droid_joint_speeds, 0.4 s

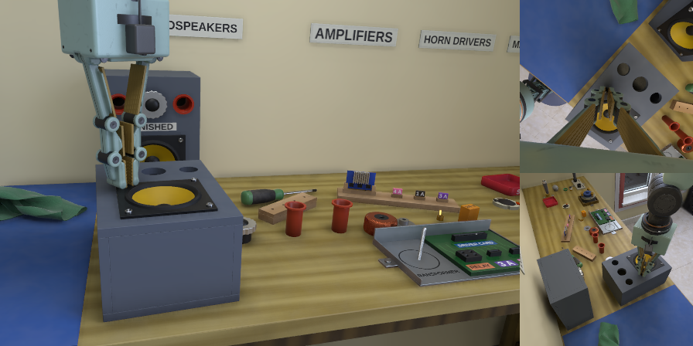R joints 35 30 131 0 19 109, 490 -320 159, 0 0 -100, 59 -81 0, 7. Torso joints 157. Camera -162 -335 369, 91 -27 -31, -27 -96 5

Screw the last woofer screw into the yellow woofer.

[0.00, 0.00, 0.00, 0.00, 0.00, 0.01, 0.92, 0.000]
